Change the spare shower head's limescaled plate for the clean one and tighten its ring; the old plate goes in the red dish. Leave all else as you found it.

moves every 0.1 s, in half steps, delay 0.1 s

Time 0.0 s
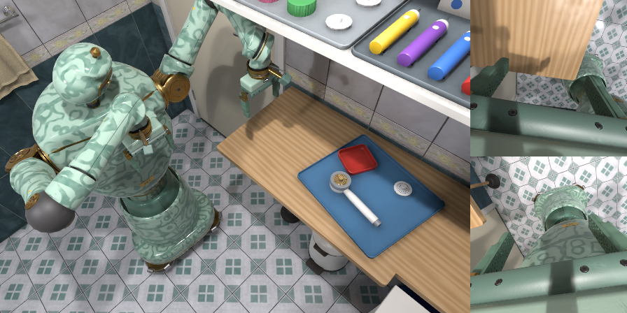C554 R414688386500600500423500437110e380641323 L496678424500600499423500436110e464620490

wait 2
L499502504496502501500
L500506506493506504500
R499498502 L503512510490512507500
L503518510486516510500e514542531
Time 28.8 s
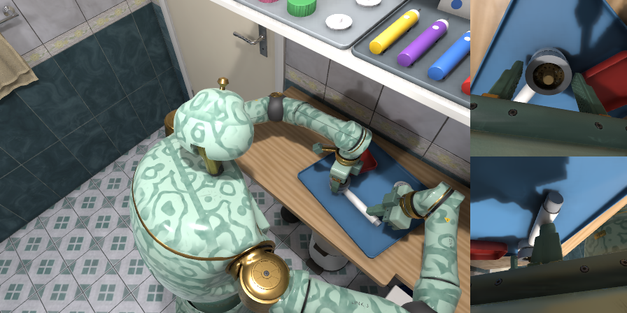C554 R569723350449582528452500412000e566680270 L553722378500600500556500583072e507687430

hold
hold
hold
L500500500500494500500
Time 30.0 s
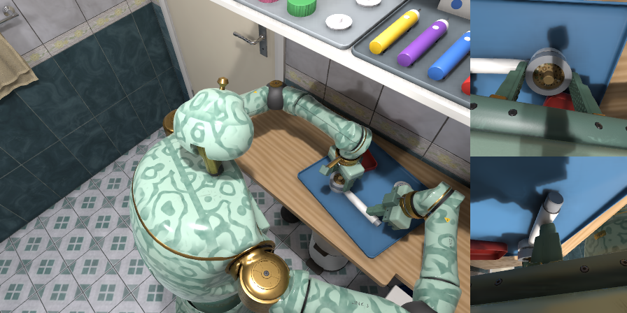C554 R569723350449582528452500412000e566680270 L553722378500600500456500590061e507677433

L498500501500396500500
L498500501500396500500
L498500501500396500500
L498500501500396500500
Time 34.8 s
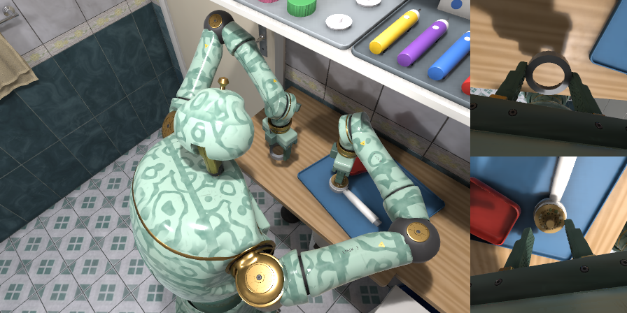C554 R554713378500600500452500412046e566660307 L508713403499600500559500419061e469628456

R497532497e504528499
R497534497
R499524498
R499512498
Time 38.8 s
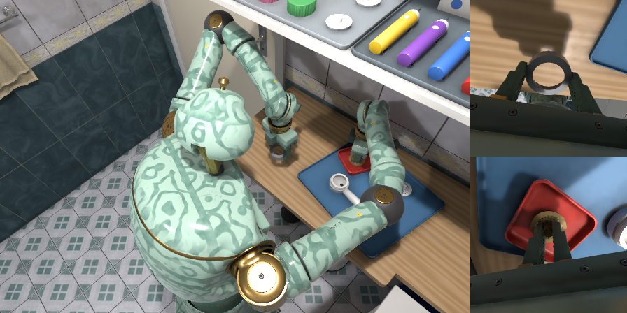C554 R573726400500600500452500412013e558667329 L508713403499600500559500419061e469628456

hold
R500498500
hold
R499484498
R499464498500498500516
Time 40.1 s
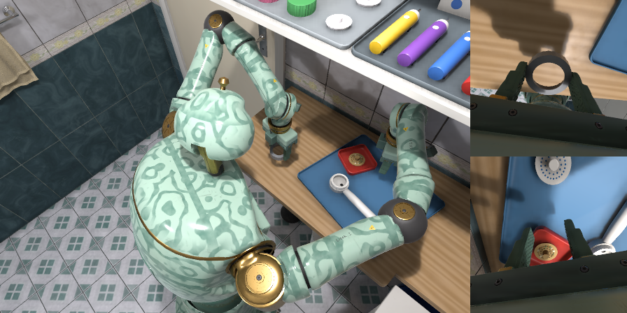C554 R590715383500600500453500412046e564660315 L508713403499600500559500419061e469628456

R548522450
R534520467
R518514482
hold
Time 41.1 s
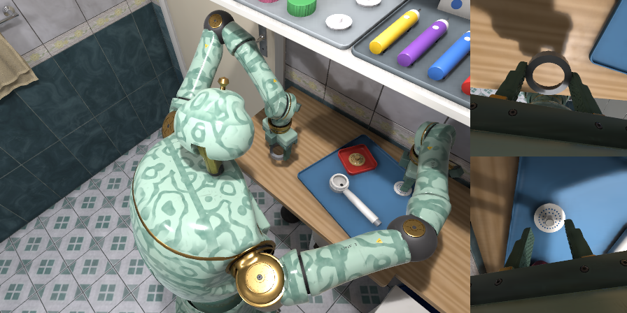C554 R601720371500600500453500412046e566663308 L508713403499600500559500419061e469628456

hold
hold
hold
R501518498500500500484
R503534495
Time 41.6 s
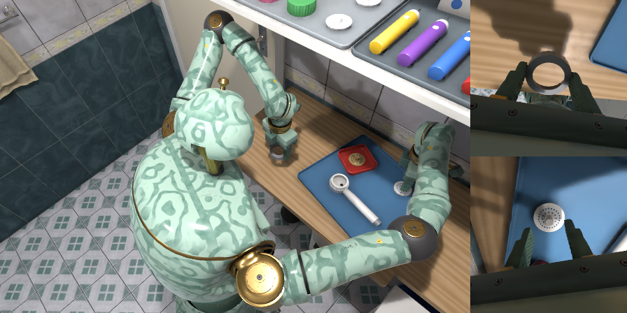C554 R601720371500600500453500412046e566662308 L508713403499600500559500419061e469628456

R501536496
R499526498
R499512498
hold
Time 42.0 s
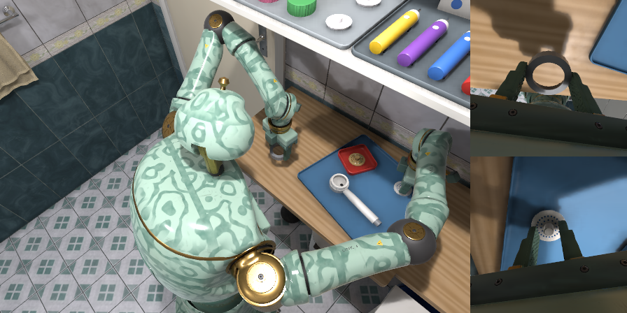C554 R601727371500600500453500412030e567666308 L508713403499600500559500419061e469628456

hold
R498500501
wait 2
R500498500500500500470
hold
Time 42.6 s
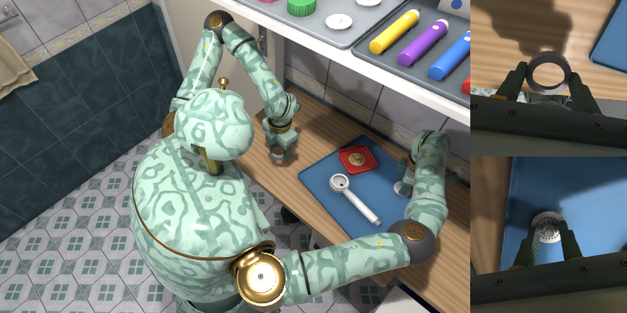C554 R601728371500600500453500412030e567666307 L508713403499600500559500419061e469628456

hold
R498498499
R498484499
R498462499
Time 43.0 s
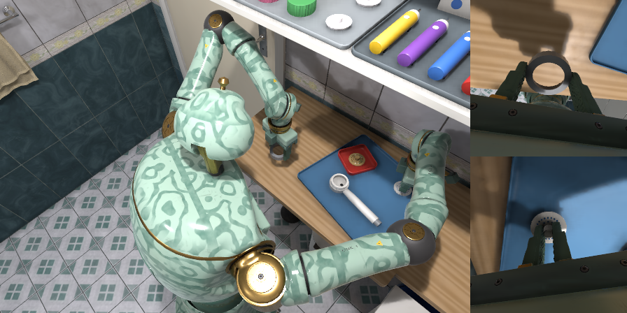C554 R601727371500600500453500412013e567666308 L508713403499600500559500419061e469628456

R484442501
R456434505
R427446507e501476477
R405474509
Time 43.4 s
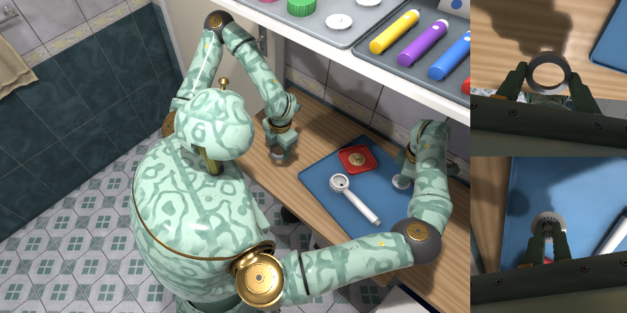C554 R595716371500600500453500412013e566660306 L508713403499600500559500419061e469628456

R393492511
R389498512
R391498512
R395498512
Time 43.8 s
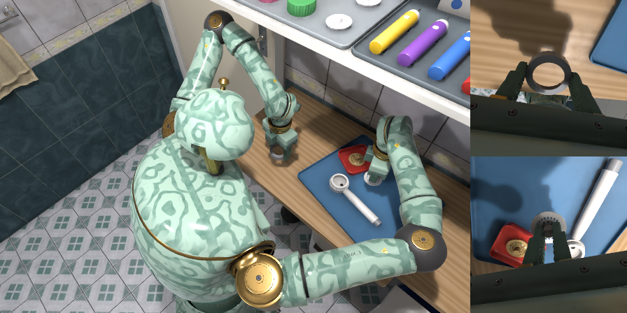C554 R573713374500600500453500412013e567659302 L508713403499600500559500419061e469629456

R411500510
R433500507
R457500504
hold
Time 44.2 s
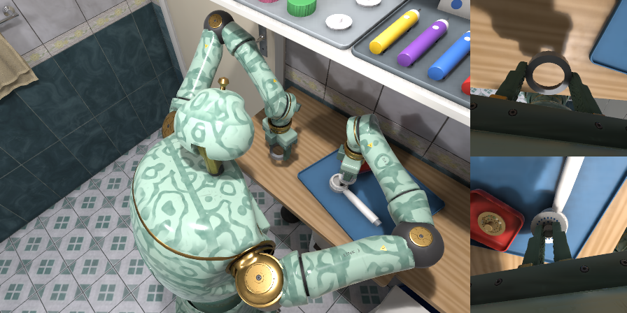C554 R557713376500600500453500412013e567659304 L508713403499600500559500419061e469628456

hold
hold
R498498501
R496500501
R491508505
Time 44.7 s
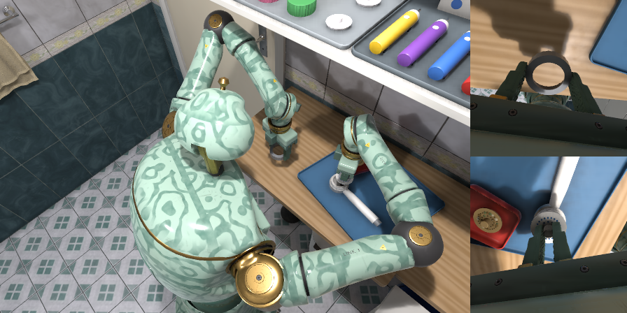C554 R556713376500600500453500412013e567659305 L508713403499600500559500419061e469628456

R487516506
R487520506
R493522504
R496518501
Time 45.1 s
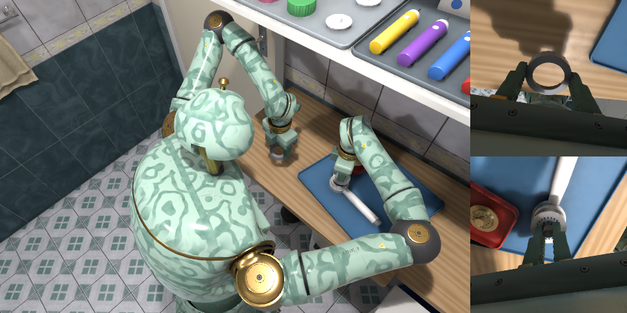C554 R554716377500600500453500412013e567661306 L508713403499600500559500419061e469628456

R498512501
R500510500
R500510500
R498510499
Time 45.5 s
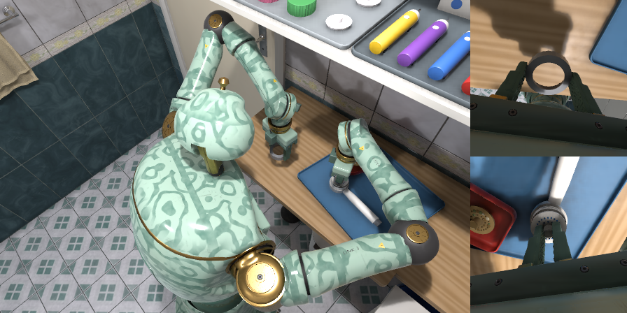C554 R553719378500600500453500412013e567663307 L508713403499600500559500419061e469628456

hold
hold
R500498500
hold
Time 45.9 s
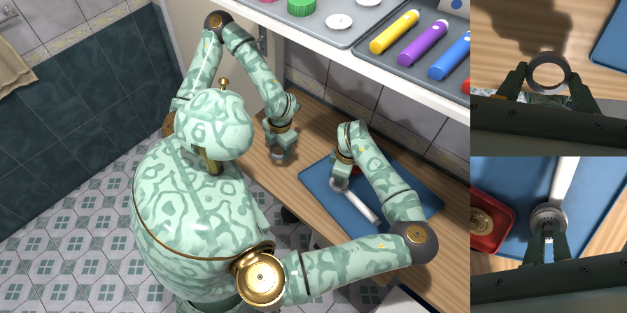C554 R553720378500600500453500412013e567664307 L508713403499600500559500419061e469628456

hold
hold
R498500499500500500518
hold
hold
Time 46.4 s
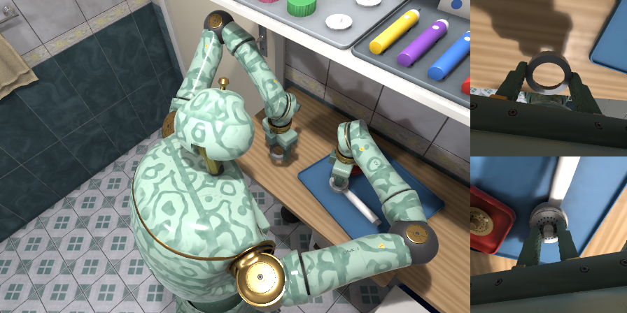C554 R553721378500600500453500412031e567664307 L508713403499600500559500419061e469628456

R500498500
hold
R499482498 L514498492
R500460494502500501469 L534496482
R515454473508502514500 L559496468
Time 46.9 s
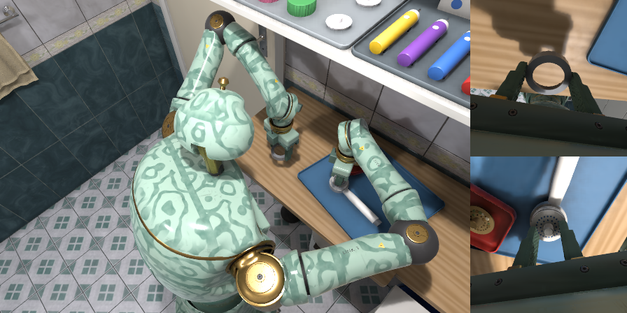C554 R553718378499600500453500412030e567663307 L510712402499600500559500419061e470628456

R530462445517502530500 L578494460
R540478425524500545500 L590492452499500498500
R544488416528500552500 L594492451
R543502420527502550500 L594496451
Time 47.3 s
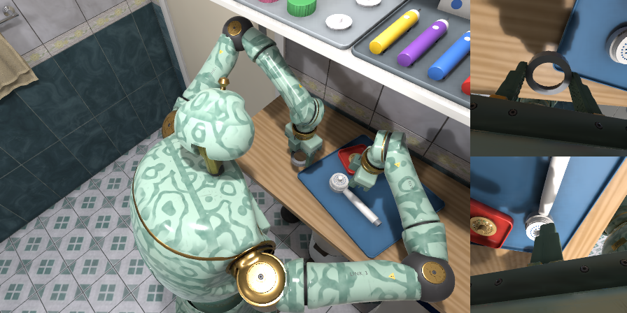C554 R560711366476596514452500412000e569665290 L527711394499600500559501419061e482629446

R541516427523502543500 L595498453
R533524442515500529500 L591504454
R523524458509500516500 L586510458
R512516478 L567512466
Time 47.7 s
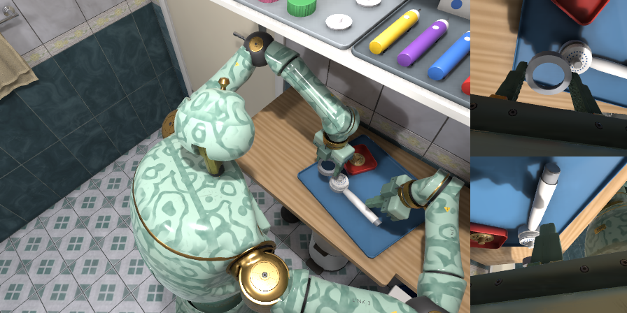C554 R568715351451583528451501413000e566674271 L546712384499600500559501419061e496633433

R504508493 L549510475
L528506488
L509502495
hold
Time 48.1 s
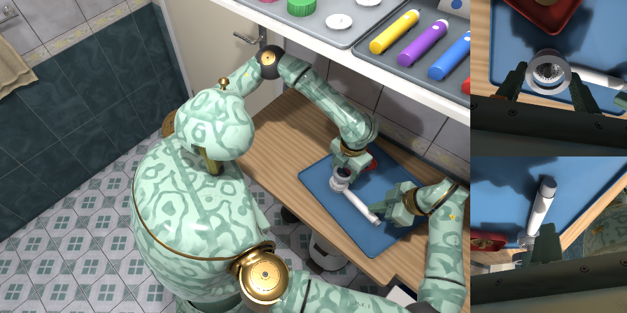C554 R569717350450582528451500413000e566676269 L556714380500600500559500419061e503638425

hold
R500510500500498500500 L493510496
R502522499 L487520491
R502528499500498500500 L489524493
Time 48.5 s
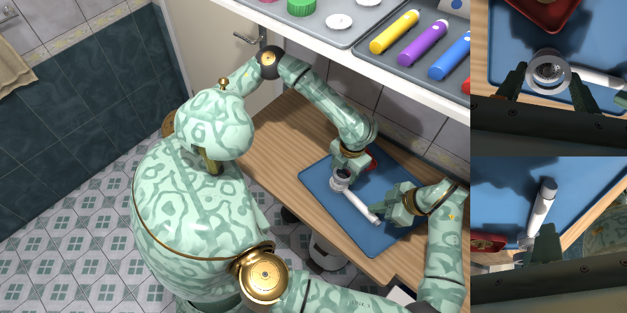C554 R569718350450582528452500412000e566676269 L555715379500600500559500419061e503639425

R500524500500498500500 L494522495
R498518501 L498518499
R498512501 L498512499
R498508501 L498510499
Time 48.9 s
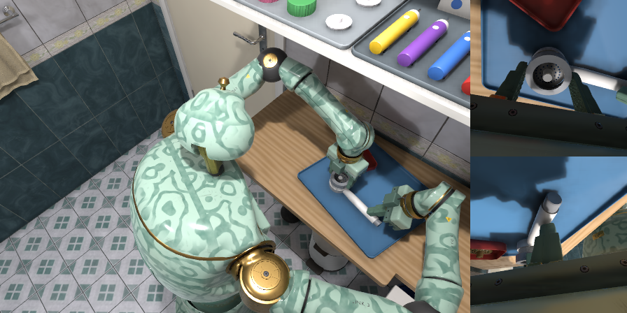C554 R569723350449582527453500412000e566678270 L554719378500600500559500419061e504641425

R500510500 L498512499
hold
hold
hold
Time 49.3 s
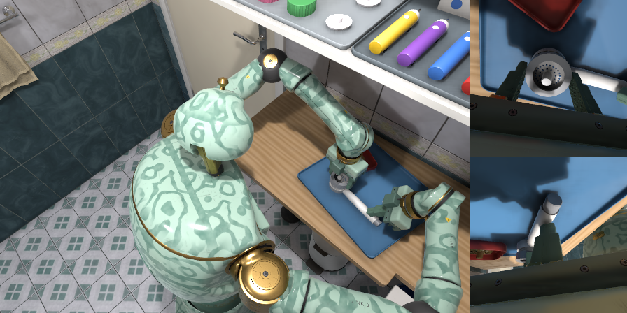C554 R569723350449582528453501412000e566678270 L554720378500600500559500419061e504641425

L498502499
L500500500
L500496500
L500494500
L500494500
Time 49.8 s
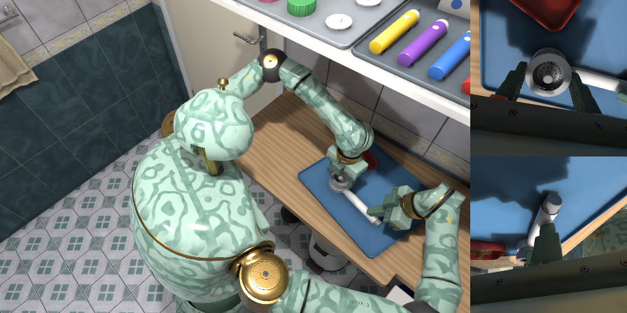C554 R569723350449582528453500412000e566679270 L554720378500600500559500419061e504641425

hold
hold
hold
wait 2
L502498501
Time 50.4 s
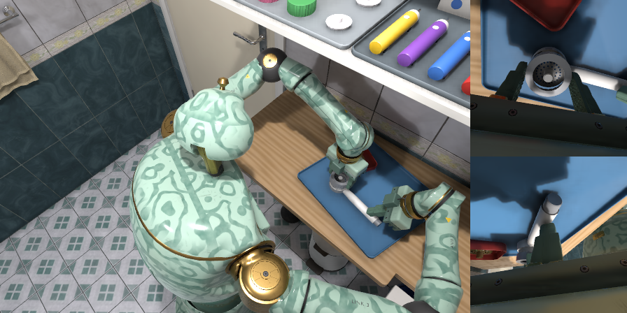C554 R569723350449582528453501412000e566679270 L554719378500600500559500419061e504641425

hold
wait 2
L499500498
hold
L499500498501500498500
